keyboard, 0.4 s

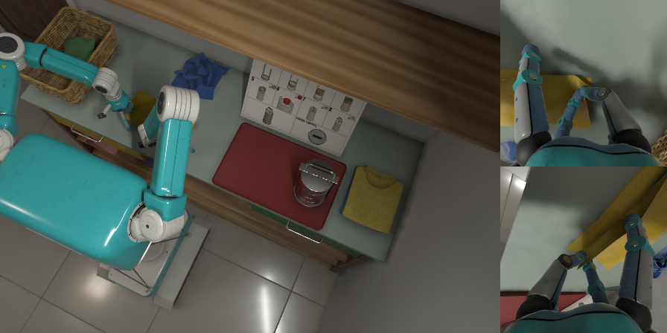R -287 1298 577, 18 94 30, 49 -35 80, 0, tips 0 -3 124, 75 0 122, 0 4 127, -76 0 122. L -497 1303 708, 0 100 -1, -96 0 -28, 0, tips 0 2 122, 79 0 121, 0 -6 123, -75 0 122. Base. Camera 1330, 0 94 34, 100 0 0

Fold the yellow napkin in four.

R> a2 f7 s2 L> a1 f8
